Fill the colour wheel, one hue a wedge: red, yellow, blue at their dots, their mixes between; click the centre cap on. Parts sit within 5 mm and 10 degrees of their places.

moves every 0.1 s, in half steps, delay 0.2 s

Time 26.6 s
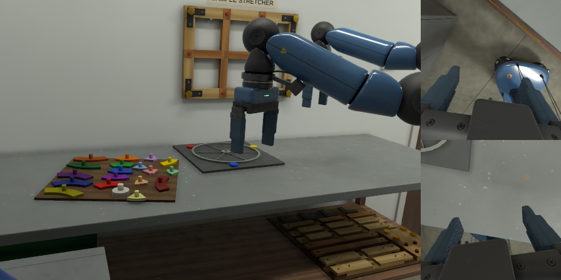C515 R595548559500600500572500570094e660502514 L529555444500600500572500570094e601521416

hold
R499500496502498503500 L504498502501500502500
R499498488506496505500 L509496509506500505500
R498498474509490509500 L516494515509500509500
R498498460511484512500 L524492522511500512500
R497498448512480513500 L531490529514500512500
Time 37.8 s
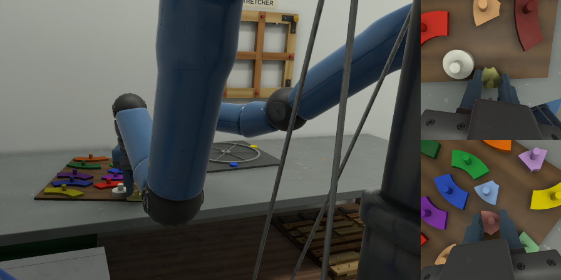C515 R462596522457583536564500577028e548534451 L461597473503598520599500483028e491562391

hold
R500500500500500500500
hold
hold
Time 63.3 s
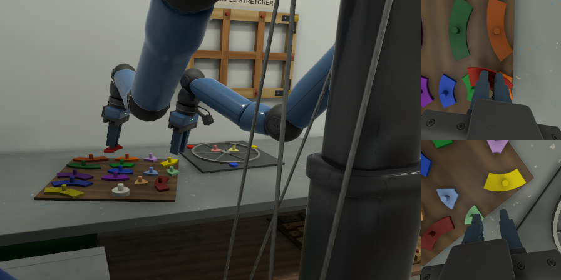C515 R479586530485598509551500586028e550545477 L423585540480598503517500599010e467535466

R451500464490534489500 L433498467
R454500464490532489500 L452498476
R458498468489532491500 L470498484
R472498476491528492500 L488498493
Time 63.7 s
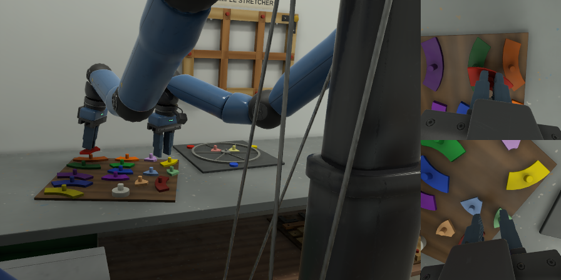C515 R469586523494600506569500573028e542539477 L409585534480598503517500599010e462535463

R483498485493522496500 L497500498
R493500491497512498500
hold
hold
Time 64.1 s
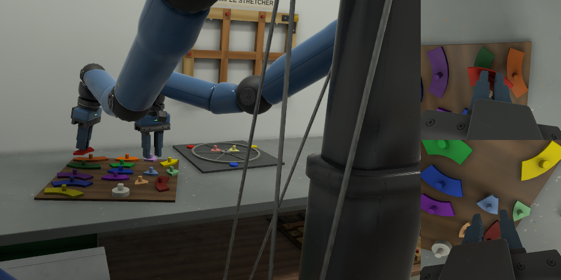C515 R464586518500600500582500558028e533530478 L406585532479598503517501599010e460534462

hold
R498514499
R497528501
R497538501
R498540499
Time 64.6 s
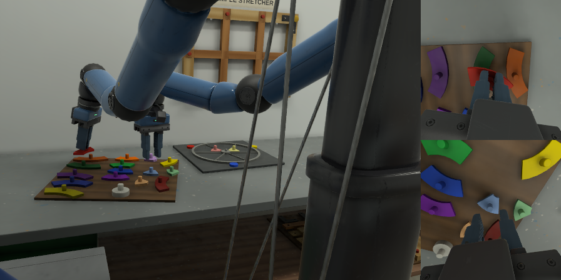C515 R464587518500600500581500558028e533529478 L406585532479598503517501599010e460534462

R498534499
R498524499
R500512500
hold
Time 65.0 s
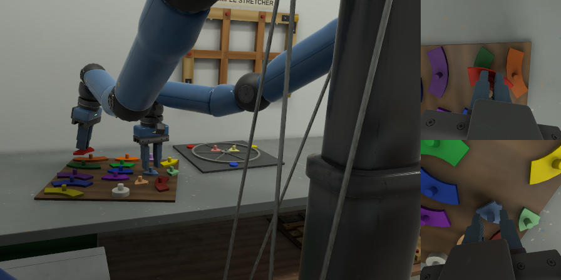C515 R463596518500600500581500558028e532528478 L406585532479598503517501599010e460534462

hold
R501500498498500499472
hold
hold
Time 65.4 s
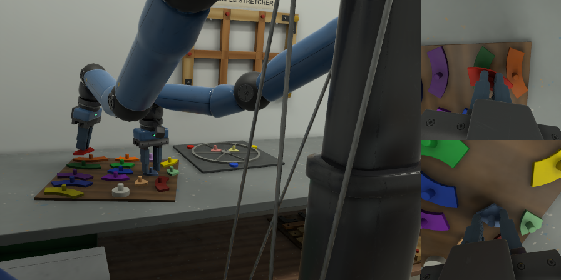C515 R463597518500600500581500558028e532528479 L406585532479598503517501599010e460534462

hold
hold
hold
R500496500
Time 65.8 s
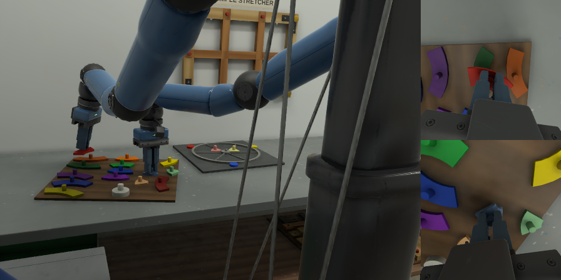C515 R463597518500600499581500558011e532527479 L406585532479598503517501599010e460534462

R500484500
R500470500
R502462501
R504458500500498500500 L503498499
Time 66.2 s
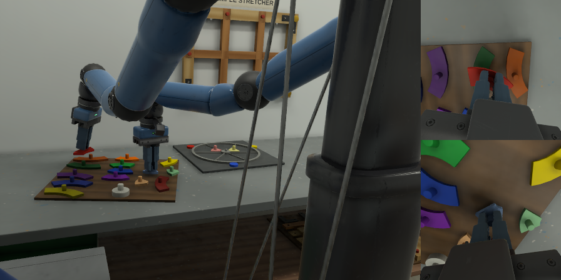C515 R463594518500600500581500558010e532528479 L406585532479598503517501599010e460534462

R510464506500496500500 L512498507
R521474515500494500500 L526498515
R542486527500492500500 L544498528
R559496537500490500500 L561500538
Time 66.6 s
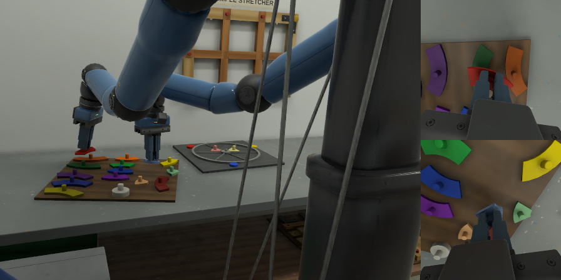C515 R465586519500600500580500560010e534530479 L409585534479598503517500599010e461534463

R570500546500488500500 L574500548
R576500552500488500500 L582498553
R580500554500488500500 L584498554503500499500
R578500553501488498500 L583500552
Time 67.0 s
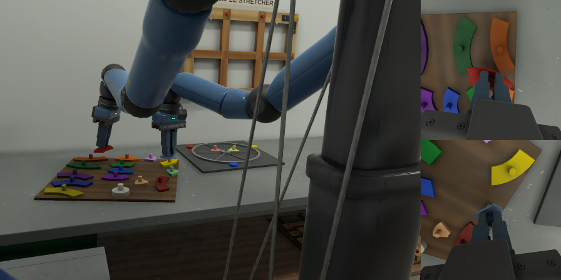C515 R478586528499600500575501566010e541536481 L422585543479598503517501599010e466533467

R571500549501490498500 L576500548
R563498542500490500500 L568498543
R545500529500490500500 L549498531
R528500519501492498500 L532498521
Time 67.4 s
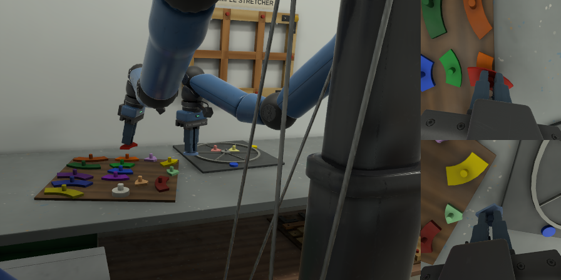C515 R496586540499600500568501573010e552542485 L441585555479598504517500599010e475527476

R514498508 L514498508
hold
hold
R500500500 L500498500500498500500
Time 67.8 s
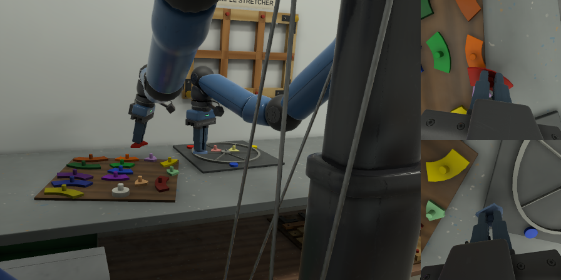C515 R500586543500600500566500575010e554542486 L445585557480598504517500599010e477524478

hold
hold
hold
hold
